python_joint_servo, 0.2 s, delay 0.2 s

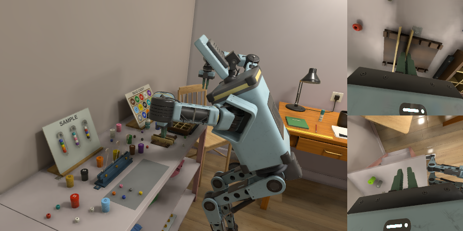R joints 39 113 7 121 115 -88 122, 380 -424 183, 1 -1 -100, -100 2 -1, 13. L joints 138 44 -110 123 -86 76 76, 431 180 25, -1 0 -100, -1 -100 0, 3. Torso joints 297. Base. Camera -43 1348 677, 32 -87 -38, -92 -37 8
right.servo_j([0.674, 1.969, 0.130, 2.106, 2.011, -1.543, 2.128])
right.gripper.move(0.013)
left.servo_j([2.416, 0.771, -1.924, 2.150, -1.507, 1.328, 1.331])
left.gripper.move(0.003)
torso.move(0.297)
base.move(0.000, 0.000, 0.000)

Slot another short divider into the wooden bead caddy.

right.servo_j([0.675, 1.968, 0.129, 2.107, 2.011, -1.543, 2.128])
left.servo_j([2.438, 0.774, -1.904, 2.154, -1.477, 1.350, 1.330])
left.gripper.move(0.000)
